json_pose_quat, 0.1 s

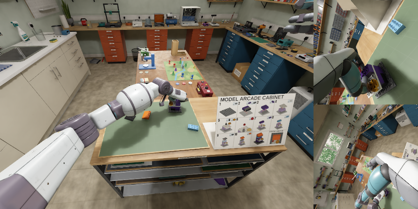R 516 -415 617, 72 69 -12, 61 -70 -38, 119, tips 21 -14 152, 30 130 154, 6 130 155. L 797 -205 71, 50 -9 -86, 8 99 -6, 13, tips 22 -35 132, 26 -81 135, 9 -55 79. Camera 136 -4 671, 73 -5 -68, -7 -100 0
{"right": {"position": [0.516, -0.415, 0.617], "rotation": [0.363, -0.735, -0.139, -0.556], "gripper": 0.119, "thumb": [0.021, -0.014, 0.152], "index": [0.030, 0.130, 0.154], "middle": [0.006, 0.130, 0.155]}, "left": {"position": [0.797, -0.205, 0.071], "rotation": [0.259, 0.033, 0.964, -0.039], "gripper": 0.013, "thumb": [0.022, -0.035, 0.132], "index": [0.026, -0.081, 0.135], "middle": [0.009, -0.055, 0.079]}}

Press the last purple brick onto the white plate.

{"right": {"position": [0.519, -0.417, 0.617], "rotation": [0.363, -0.735, -0.138, -0.556]}, "left": {"position": [0.798, -0.205, 0.056], "rotation": [0.257, 0.037, 0.965, -0.035], "gripper": 0.000, "thumb": [0.026, -0.053, 0.125], "index": [0.030, -0.060, 0.125]}}
